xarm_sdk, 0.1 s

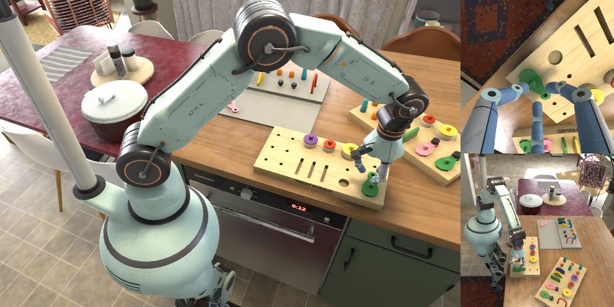R 300 -492 1008, 0 0 -100, 93 36 0, 34, tips 0 -25 147, 22 13 146, -21 13 146. Base. Camera -344 -430 1690, 59 35 -73, 45 -89 -6
arm.set_servo_cartesian([299.9, -492.0, 1008.1, -179.8, 0.1, 110.9])
arm.set_gripper_position(202)
arm.move_thumb(0.0, -24.7, 146.6)
arm.move_index(21.9, 12.6, 146.4)
arm.move_middle(-21.3, 12.5, 146.4)
base.move(0.0, 0.0, 0.0)

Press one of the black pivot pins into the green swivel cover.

arm.set_servo_cartesian([332.0, -463.4, 1028.1, -179.8, 0.1, 112.9])
arm.set_gripper_position(204)
arm.move_thumb(0.0, -24.8, 146.5)
arm.move_index(21.6, 12.4, 146.5)
arm.move_middle(-21.5, 12.5, 146.4)
base.move(0.1, 0.0, 0.0)
